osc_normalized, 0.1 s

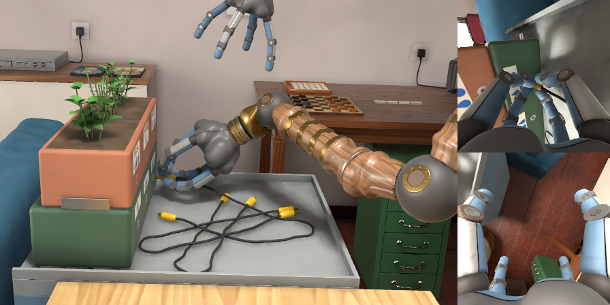R 713 -341 289, 32 -5 -95, -22 -98 -2, 195, tips 0 -110 179, 109 0 179, 0 109 179, -109 0 179. L 800 45 52, 81 1 -58, -40 -71 -58, 12, tips 0 18 176, 9 0 171, 2 -14 175, -18 -3 176. Camera 495 1308 510, 13 -95 -30, -99 -14 3

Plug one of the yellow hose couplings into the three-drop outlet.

[0.000, 0.000, 0.000, 0.000, 0.000, 0.000, -1.00, 0.000, 0.000, 0.000, 0.000, 0.000, 0.000, 0.000, 0.000, 0.000, 0.000, 0.000, 0.000, 0.012, 0.001, 0.001, 0.000, 0.000, 0.000, 1.00, 0.000, 0.000, 0.000, 0.000, 0.000, 0.000, 0.000, 0.000, 0.000, 0.000, 0.000, 0.000]
